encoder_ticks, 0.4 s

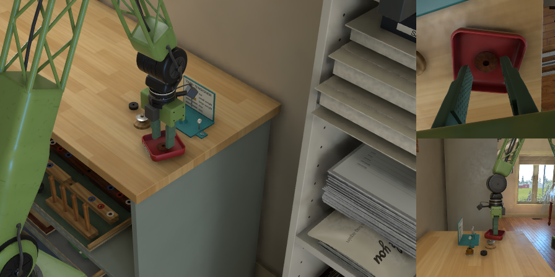R joints 8 22 136 0 22 6, 570 -69 23, 0 0 -100, -24 -97 0, 40. Torso joints 470. Camera -538 -833 1130, 67 39 -63, 52 -86 3
2136,2297,3598,2048,2298,2116,40,470

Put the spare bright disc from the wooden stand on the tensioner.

2061,2278,3545,2048,2369,2191,44,470
